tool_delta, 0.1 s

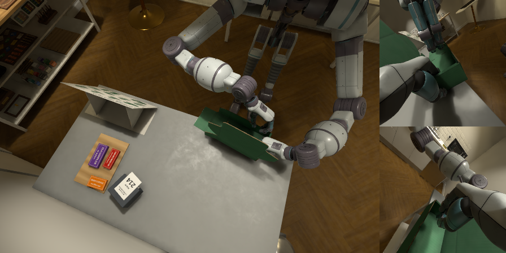R 307 917 368, -3 96 -26, 88 -10 -46, 20, tips 21 38 153, 30 78 155, 6 78 155. L 344 1018 276, -9 99 5, 86 10 -50, 4, tips 20 -50 151, 30 -73 154, 6 -74 154. Base. Camera 1893, -4 93 38, 100 5 0

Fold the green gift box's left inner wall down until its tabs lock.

R500501501500500500501t500500499i501501501m500500500 L500501501500500500496t501481492i500513495m501508496 B500500500
